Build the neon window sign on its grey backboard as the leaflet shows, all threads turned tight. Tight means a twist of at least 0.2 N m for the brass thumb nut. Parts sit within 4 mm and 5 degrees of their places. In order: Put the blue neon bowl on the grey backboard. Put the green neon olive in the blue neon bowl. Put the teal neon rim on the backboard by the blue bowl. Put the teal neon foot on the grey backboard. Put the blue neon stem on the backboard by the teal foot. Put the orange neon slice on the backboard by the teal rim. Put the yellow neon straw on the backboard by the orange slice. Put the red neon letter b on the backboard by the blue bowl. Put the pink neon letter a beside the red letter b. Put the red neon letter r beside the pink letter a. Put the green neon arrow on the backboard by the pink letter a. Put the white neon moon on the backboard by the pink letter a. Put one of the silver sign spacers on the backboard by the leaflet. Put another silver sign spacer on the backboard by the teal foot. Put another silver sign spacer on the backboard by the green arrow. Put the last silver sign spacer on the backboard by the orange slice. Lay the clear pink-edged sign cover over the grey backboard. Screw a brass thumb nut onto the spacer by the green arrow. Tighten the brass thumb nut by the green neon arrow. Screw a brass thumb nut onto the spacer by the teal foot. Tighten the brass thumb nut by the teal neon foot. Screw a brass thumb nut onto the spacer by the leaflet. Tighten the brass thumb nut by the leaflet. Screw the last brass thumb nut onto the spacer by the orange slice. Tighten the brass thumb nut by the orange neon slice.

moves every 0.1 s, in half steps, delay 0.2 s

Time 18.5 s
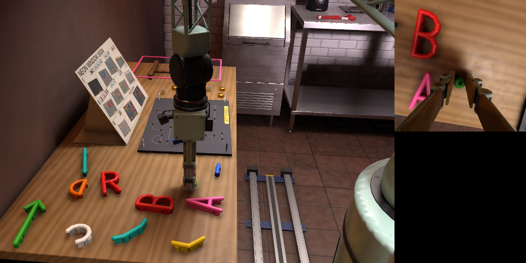C528 R497666480500600500505500600027e503464472

hold
R500484500
R500464500
R502438501
R501426508
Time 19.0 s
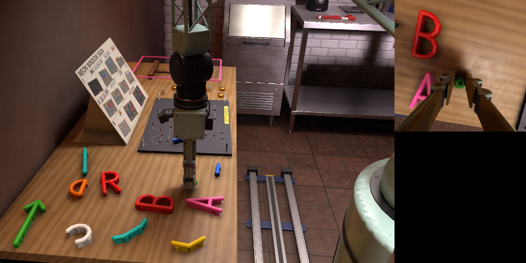C528 R497663480500600500505500600027e504461470

R496434539
R489454573
R485478609
R483492626
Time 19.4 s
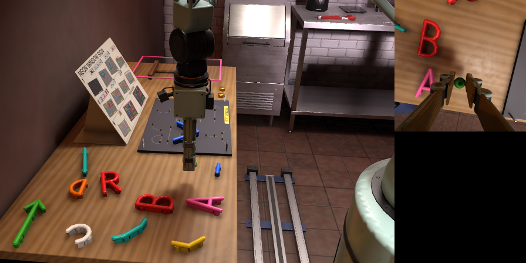C528 R496649487500600500505500600027e510449466

R481500635
R481502637
R482502636
R482504636
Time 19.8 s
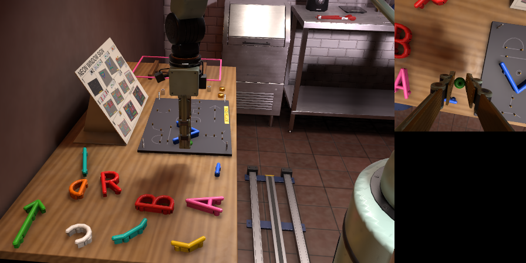C528 R493648511501600497505503600027e515454472

R482504636
R482506633
R485520612
R487538584
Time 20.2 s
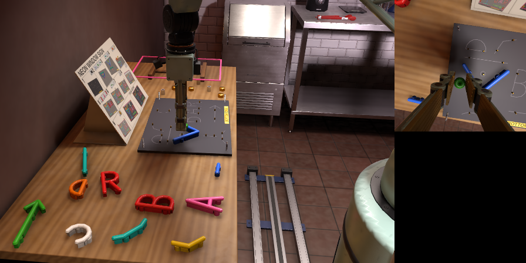C528 R489648543501600497505503600027e519468484

R495550546
R500548516
R500534500
R500516497
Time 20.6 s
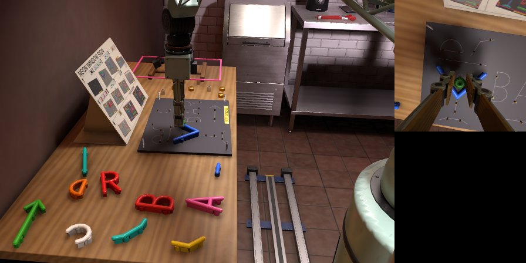C528 R487657555500600498505502600027e519480489

R500506497
hold
hold
R500506500
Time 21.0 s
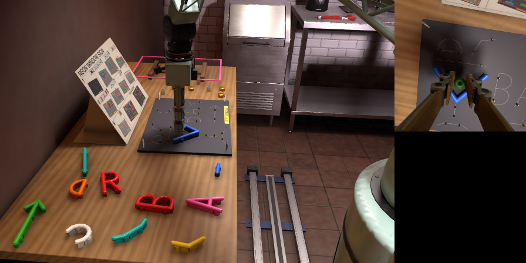C528 R487659555500600500505500600027e519481489

R501510498
R501512498
R500510500
R500510500
R500512500
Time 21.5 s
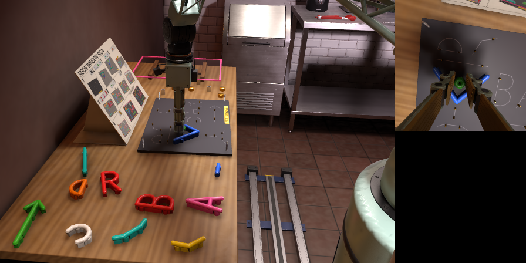C528 R487661554500600500505500600027e518482490

R500510500
R500508500
R500506500
hold
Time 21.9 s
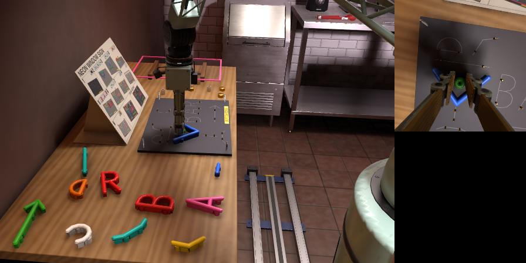C528 R487663554500600500505500600027e518484490

hold
R500502500500500500510
R500502500500500500506
hold
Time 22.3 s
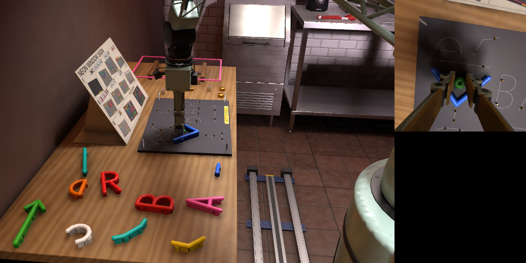C528 R487663554500600500505500600027e518484490

hold
hold
hold
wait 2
R500492500
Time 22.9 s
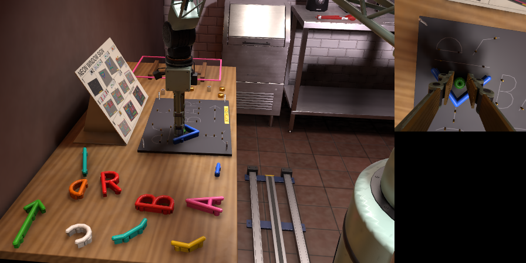C528 R487664554500600500505500600033e518485490

R500480500
R496460499500502500500
R491440495500504500500
R470442482500514500500
R441460467497530500500
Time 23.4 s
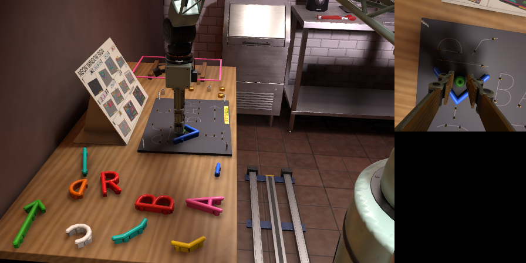C528 R487659554500600500505500600033e518481489

R413486451497542500500
R397496442498548499500
R392498438498552499500
R392500441500552500500
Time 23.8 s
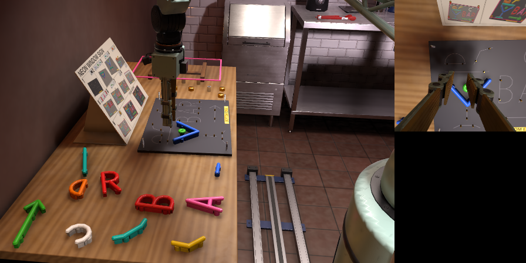C528 R476651548499600500525500597033e512474483

R394502439499552502497
R392500438499552502497
R394500439499552502500
R394502439499552502500
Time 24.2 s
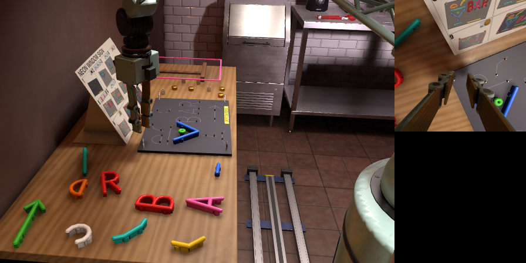C528 R450650533501600500563499577030e493476471

R394502439499552502500
R392500441500552503500
R403508444500546503500
R422522453500538503500
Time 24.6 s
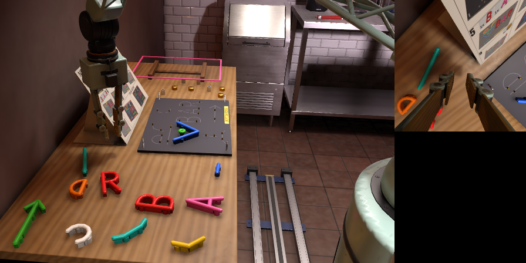C528 R430650522501600500586499551030e483478464

R447538470499524504500
R476542487499512504500
R494530498
R502516501
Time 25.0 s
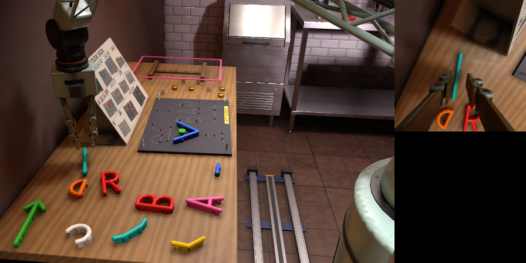C528 R413655512502600500597498525030e472485457

R502504501
hold
hold
R500516500
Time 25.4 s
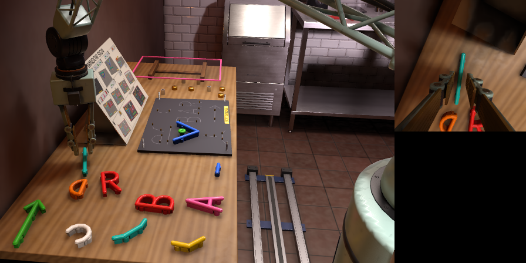C528 R412659512500600500597500524030e471488457

R502530501500498500500
R500542500
R500538500
R500524500
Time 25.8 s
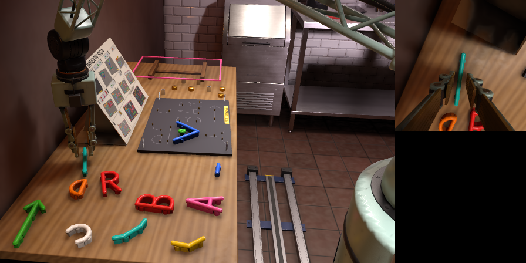C528 R412663512500600500597500524030e471492458

hold
hold
R500500500500500500470
hold
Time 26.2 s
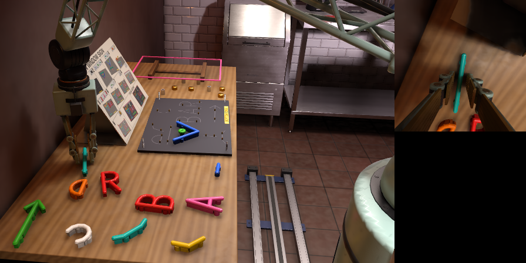C528 R412667512500600500597500524030e470494459

hold
hold
hold
hold
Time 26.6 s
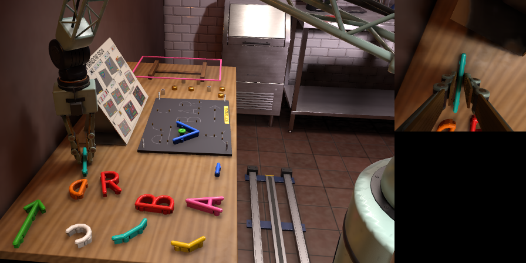C528 R412667512500600500597500524011e470495459

hold
hold
R500484500
R500466500
R500440500
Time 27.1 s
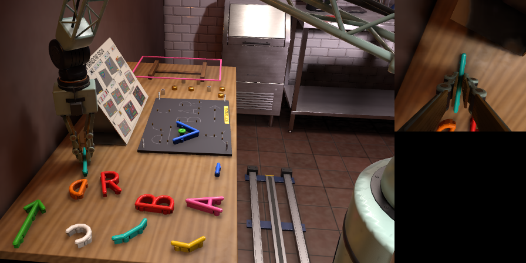C528 R412667512500600500597500524010e470495459

R507428501
R533432505498504499500
R562446511498506499500
R595472522498510499500
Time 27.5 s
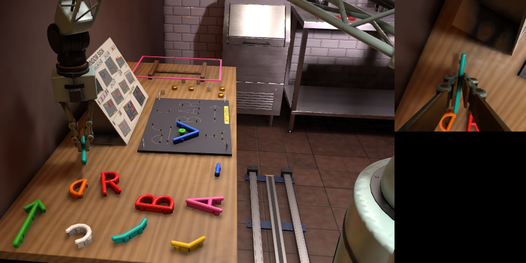C528 R415653513500600501597500523010e474482457

R617490530497512497500
R625500540497514497500
R620500549497514497500
R615500560497514497500
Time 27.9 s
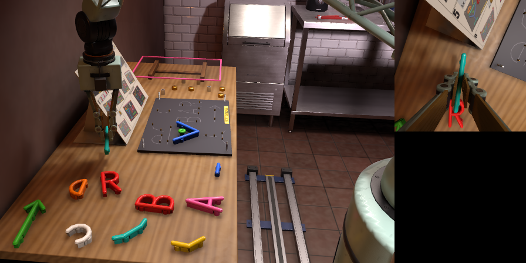C528 R434649517499600501599501517010e483473461

R609502573500512497500
R601502585500512497500
R590500594501514498500
R581500602501514498500
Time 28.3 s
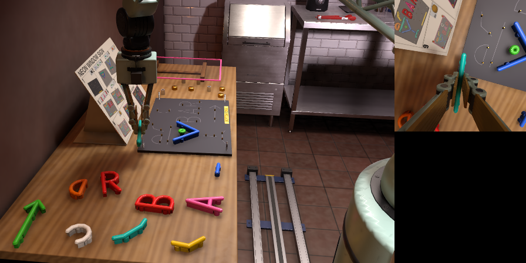C528 R461649533499600499600501506010e502471475

R569504603503512497500
R553522589503510497500
R537542564504508498500
R518550534
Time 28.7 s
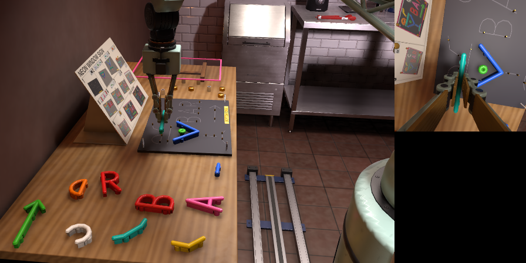C528 R476650554499600497600500497010e514479486

R504542511
R497526500
R498516496
hold
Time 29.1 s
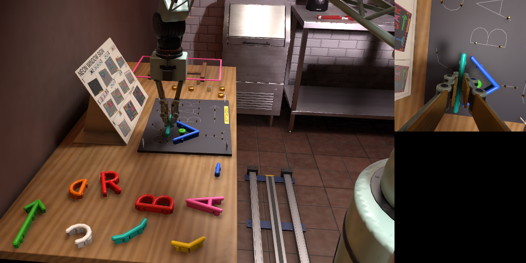C528 R478659558500600499600500495010e515486489

R498502499
hold
hold
R498504499
R497508497
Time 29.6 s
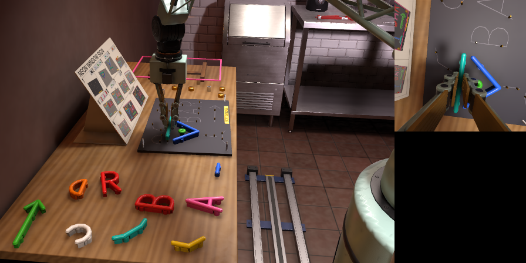C528 R478660558500600500600500495010e514486489

R498510499
R500510500
R500510500
R500512500
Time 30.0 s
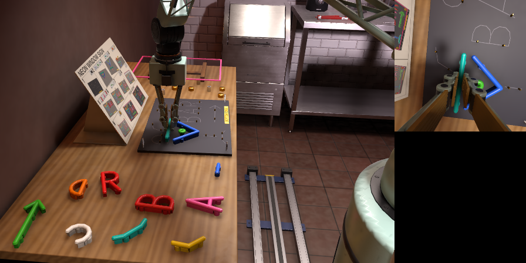C528 R478662558500600500600500495010e514487489

R498510499
R498510499
hold
hold
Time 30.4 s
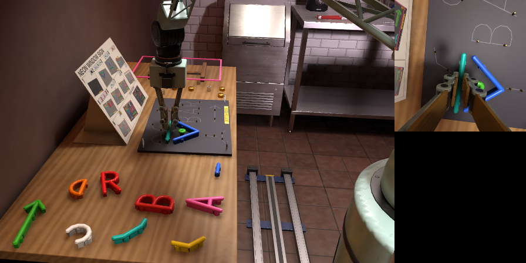C528 R478664558500600500600500495010e513489490

R500502500500500500512
hold
hold
hold
